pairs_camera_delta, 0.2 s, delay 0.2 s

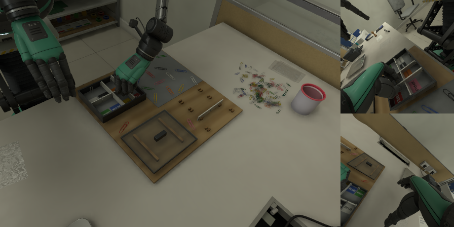R -260 -82 560, -13 64 75, 64 64 -43, 96, tips 15 -12 123, 21 106 124, 4 106 125, -13 107 122, -28 104 102. L -145 -79 794, -14 63 77, 74 -45 50, 0, tips 15 -40 124, 21 -54 124, 4 -54 122, -10 -40 66, -21 -39 60. Camera 609, 13 -64 -75

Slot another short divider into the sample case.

R: position x=+0 y=+0 z=+0 | L: position x=-1 y=+3 z=+4 thumb thumb_x=+1 thumb_y=-8 thumb_z=-3 index index_x=+0 index_y=+3 index_z=-1 middle middle_x=+0 middle_y=+3 middle_z=-1 ring ring_x=+0 ring_y=+0 ring_z=+0 little little_x=+0 little_y=+0 little_z=+0
